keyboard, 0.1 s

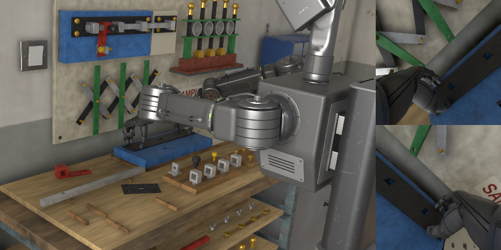R 33 571 1752, -2 100 0, -77 -1 64, 43, tips 13 12 105, 20 67 106, 6 69 105, -8 34 49, -18 34 46. L -129 570 1561, -2 100 0, 76 2 -65, 43, tips 13 -13 105, 20 -67 106, 5 -69 105, -9 -35 50, -18 -34 45. Base. Camera 636, 3 30 95, 100 -9 0

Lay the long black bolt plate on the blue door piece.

R> z6 thumb 0 -2 0 L> z7 thumb 0 1 0
